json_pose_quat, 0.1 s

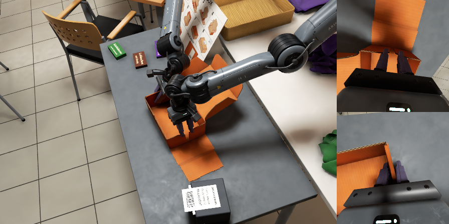R 538 -246 41, 43 -29 -85, -34 -93 14, 21. L 575 -14 79, 5 16 -99, 97 -26 1, 28. Base. Camera 959 528 1052, -32 -53 -79, -77 63 -11
{"right": {"position": [0.538, -0.246, 0.041], "rotation": [0.111, 0.951, -0.152, 0.246], "gripper": 0.021}, "left": {"position": [0.575, -0.014, 0.079], "rotation": [0.049, -0.789, -0.608, -0.070], "gripper": 0.028}, "base": [0.000, 0.000, 0.000]}

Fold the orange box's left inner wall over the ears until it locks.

{"right": {"position": [0.536, -0.246, 0.036], "rotation": [0.119, 0.950, -0.154, 0.245], "gripper": 0.017}, "left": {"position": [0.571, -0.011, 0.070], "rotation": [0.051, -0.790, -0.607, -0.065], "gripper": 0.030}}
